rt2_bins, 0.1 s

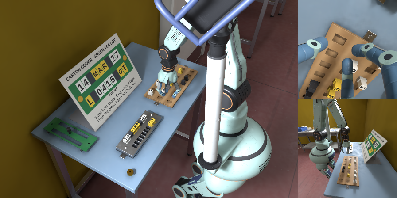R 291 6 81, -1 1 -100, 98 20 -1, 31, tips 0 -40 147, 14 8 147, -13 8 147. Base. Camera -329 809 1049, 48 -52 -71, -74 -68 0

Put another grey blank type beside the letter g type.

0 132 110 128 128 128 128 198 128 128 128 128 128 128 128 128 128 128 128 128
